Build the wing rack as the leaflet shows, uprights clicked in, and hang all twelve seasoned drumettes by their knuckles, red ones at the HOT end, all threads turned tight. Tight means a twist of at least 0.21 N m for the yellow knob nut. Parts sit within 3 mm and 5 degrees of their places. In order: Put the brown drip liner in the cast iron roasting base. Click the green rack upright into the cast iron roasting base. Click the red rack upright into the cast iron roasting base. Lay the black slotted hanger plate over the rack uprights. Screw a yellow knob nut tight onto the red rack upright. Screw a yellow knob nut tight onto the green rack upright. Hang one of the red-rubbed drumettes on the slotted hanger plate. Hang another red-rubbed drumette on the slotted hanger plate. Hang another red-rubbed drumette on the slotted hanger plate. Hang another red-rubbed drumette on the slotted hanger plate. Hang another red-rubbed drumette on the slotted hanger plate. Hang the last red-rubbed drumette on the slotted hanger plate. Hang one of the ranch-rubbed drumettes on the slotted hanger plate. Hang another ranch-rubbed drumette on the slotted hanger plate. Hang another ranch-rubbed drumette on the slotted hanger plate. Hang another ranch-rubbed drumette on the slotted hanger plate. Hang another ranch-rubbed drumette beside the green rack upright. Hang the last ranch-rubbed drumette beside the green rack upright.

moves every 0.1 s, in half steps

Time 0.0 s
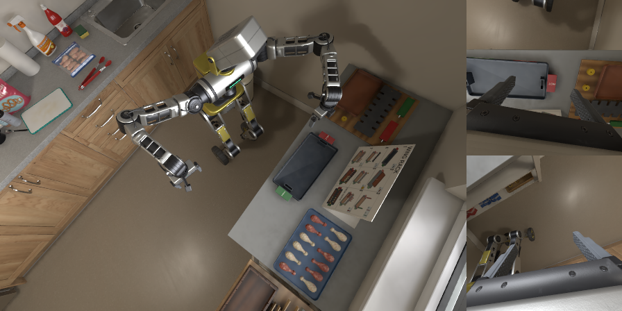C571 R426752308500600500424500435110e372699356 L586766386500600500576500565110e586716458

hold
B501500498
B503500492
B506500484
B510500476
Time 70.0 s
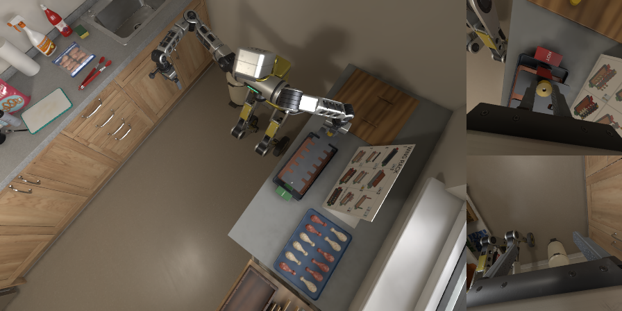C571 R382778462500600500422500563110e420726524 L602780372500600500578500437029e538692371

L502502498500610498500
L502502498500570500500
hold
hold
hold
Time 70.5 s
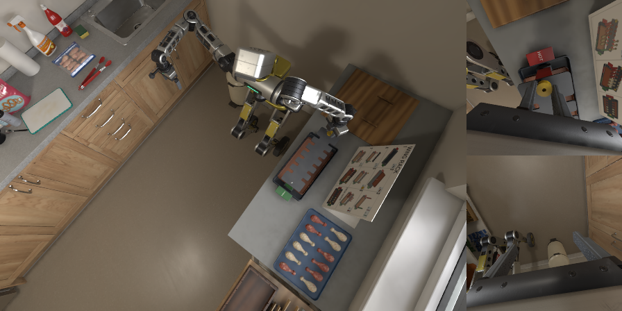C571 R382778462500600500422500563110e420726524 L602780372500600500535500406029e541687378

L502502500498450500510
L502502500498400500508
L502502498500380500500
L500502500500380500500e481550430
L500500500500380500500
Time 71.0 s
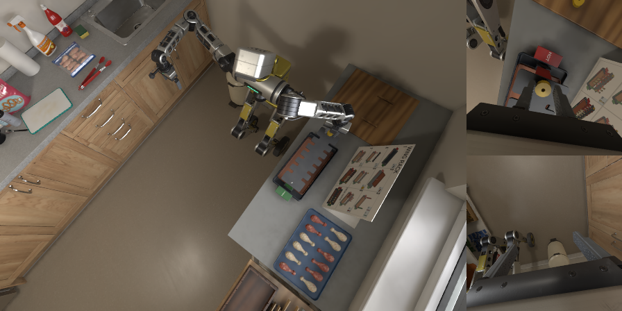C571 R382778462500600500422500563110e420726524 L602781372501600500592499461037e536696364

L500500500500382500500
L500500500500382500500
L500500500498382500500e499554451
L500500500498382500500
L498502500500382502500
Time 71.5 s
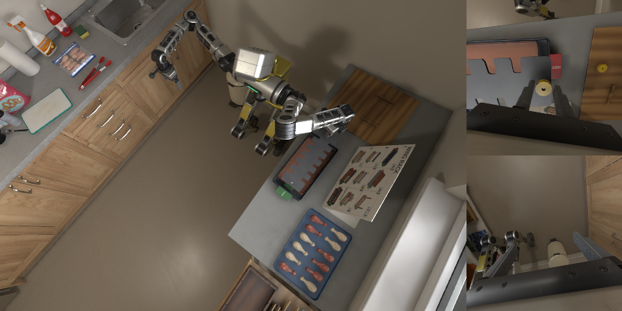C571 R382778462500600500422500563110e420726524 L602780372501600500575499566037e534712348

L500502500500382502500
L500500500500382500500
L500500500500382500500
L500500500500382500500
L500500500498380500500
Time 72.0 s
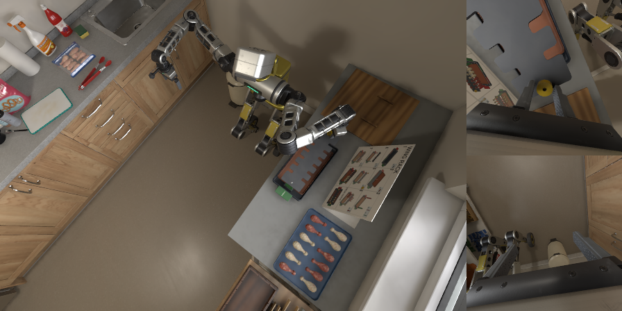C571 R382778462500600500422500563110e420726524 L602780372500600501474499597037e538729338

L500500500498380500500
L500502500500382500500
L500502500500382500500e508520494
L500500500500382500500e500498500
L498498502498382500500e500498500
